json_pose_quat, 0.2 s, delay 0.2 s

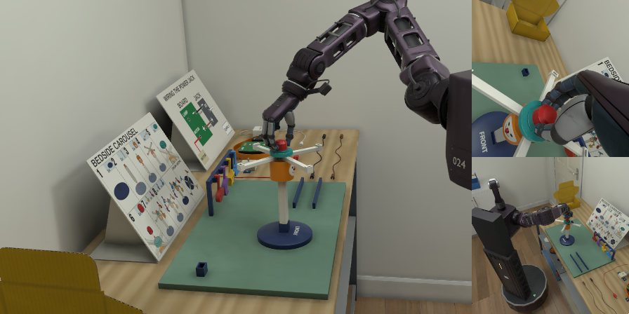R 322 -396 264, -1 0 -100, 100 -4 -1, 22, tips 13 22 105, 20 56 105, 5 56 106, -8 34 51, -17 33 45. Base. Camera 1028 798 730, -41 -85 -34, -88 46 -7
{"arm": {"position": [0.322, -0.396, 0.264], "rotation": [0.004, -0.719, -0.695, 0.005], "gripper": 0.022, "thumb": [0.013, 0.022, 0.105], "index": [0.020, 0.056, 0.105], "middle": [0.005, 0.056, 0.106], "ring": [-0.008, 0.034, 0.051], "little": [-0.017, 0.033, 0.045]}, "base": [0.000, 0.000, 0.000]}

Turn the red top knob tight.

{"arm": {"position": [0.321, -0.396, 0.264], "rotation": [0.002, -0.913, -0.407, 0.001], "gripper": 0.007, "thumb": [0.014, 0.036, 0.101], "index": [0.019, 0.048, 0.104], "middle": [0.005, 0.047, 0.102], "ring": [-0.008, 0.034, 0.048], "little": [-0.018, 0.034, 0.043]}}
